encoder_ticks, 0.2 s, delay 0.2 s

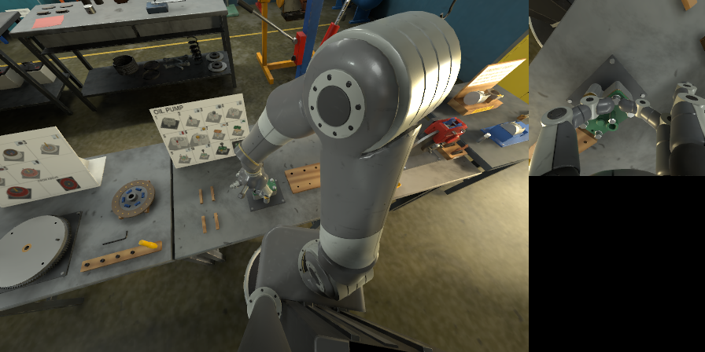R joints -34 16 10 135 -15 33 -28, 329 252 83, 0 0 -100, 36 93 0, 5, tips 0 -16 158, 30 106 171, 0 13 161, -30 112 167. Torso joints 759. Base. Head 8 60. Camera 6 166 792, 50 7 -87, 14 -99 0
1663,2234,2161,3587,1882,2427,1725,5,0,-16,158,30,106,171,0,13,161,-30,112,167,759,0,0,2048,2139,2730

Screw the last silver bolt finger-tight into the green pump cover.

1552,2234,2042,3585,1953,2428,2233,0,0,-9,155,30,108,170,0,3,155,-30,101,174,759,0,0,2048,2139,2729
